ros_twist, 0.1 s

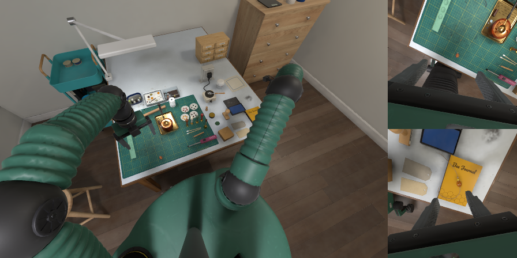R 280 -717 885, 0 -1 -100, 30 -95 0, 60. L 450 -18 1015, 0 0 -100, 0 -100 0, 110. Base. Camera 86 -42 1589, 40 -29 -87, -59 -81 0

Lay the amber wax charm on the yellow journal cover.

right_twist: {linear: {x: 0.000, y: 0.000, z: 0.000}, angular: {x: 0.00, y: 0.00, z: 0.00}}
right_gripper: {position: 0.060}
left_twist: {linear: {x: 0.000, y: 0.000, z: 0.000}, angular: {x: 0.00, y: 0.00, z: 0.00}}
left_gripper: {position: 0.110}
cmd_vel: {linear: {x: 0.000, y: 0.000}, angular: {z: 0.00}}
